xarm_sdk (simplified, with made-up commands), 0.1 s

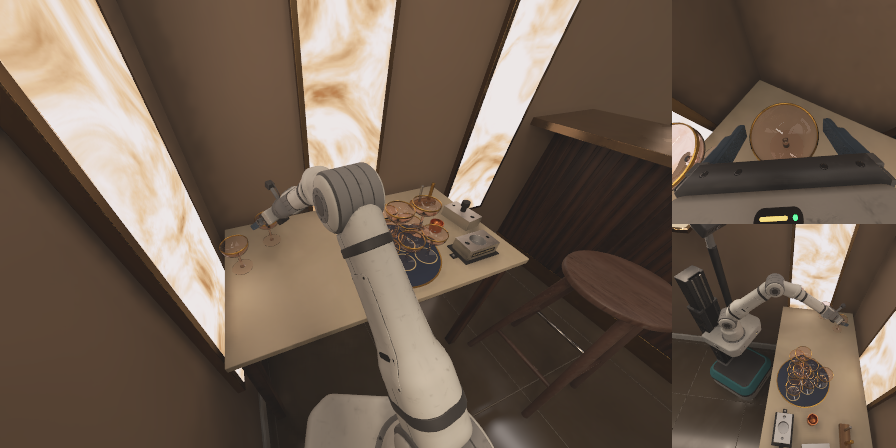R 688 448 114, 41 63 -66, 84 -54 0, 110. Base. Head 3 40. Camera 9 154 662, 77 3 -64, 4 -100 0
arm.set_servo_cartesian([687.8, 448.2, 113.7, 179.8, -48.4, 57.3])
arm.set_gripper_position(850)
base.move(0.0, 0.0, 0.0)
head.move(2.5, 39.8)

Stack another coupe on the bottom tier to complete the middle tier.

arm.set_servo_cartesian([688.0, 447.2, 113.4, 179.9, -48.5, 57.3])
arm.set_gripper_position(649)
base.move(0.1, 0.0, 0.0)
